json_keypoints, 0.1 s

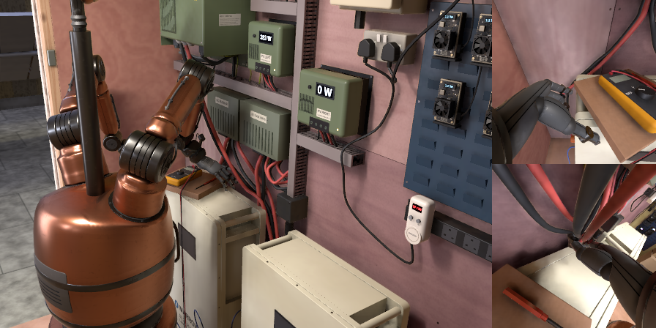R 483 -8 62, 39 9 -91, 12 -99 -5, 30, tips 59 72 72, 20 115 87, 3 114 98, -15 91 100. L 453 274 43, 9 -73 -68, -99 -13 0, 60, tips 13 11 103, 13 -88 104, 5 -37 63, -9 -34 56. Camera -716 -1110 754, 72 59 -36, 64 -77 2
{"right": {"points": [435.4, -19.3, 171.7, 479.7, 16.6, 63.1, 485.7, -33.4, 60.7], "thumb": [59.0, 71.6, 72.2], "index": [19.5, 115.3, 86.9], "middle": [2.9, 113.9, 98.2], "ring": [-15.1, 91.5, 100.2]}, "left": {"points": [442.4, 361.9, 124.7, 413.3, 269.2, 43.5, 492.9, 279.3, 43.2], "thumb": [12.6, 10.5, 103.1], "index": [12.8, -88.0, 104.2], "middle": [5.0, -36.6, 62.7], "ring": [-8.7, -33.7, 55.7]}}

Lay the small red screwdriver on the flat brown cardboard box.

{"right": {"points": [435.2, -18.7, 171.8, 480.1, 12.8, 63.0, 485.0, -28.3, 61.1], "thumb": [50.7, 85.3, 62.0], "index": [21.3, 116.4, 85.9], "middle": [4.0, 121.8, 92.0], "ring": [-13.9, 114.2, 88.7]}, "left": {"points": [442.3, 362.3, 124.6, 413.4, 269.7, 43.4, 492.7, 279.8, 43.1], "thumb": [12.6, 10.6, 103.1], "index": [12.6, -89.4, 104.0], "middle": [4.9, -36.4, 62.6], "ring": [-8.7, -33.3, 55.9]}}
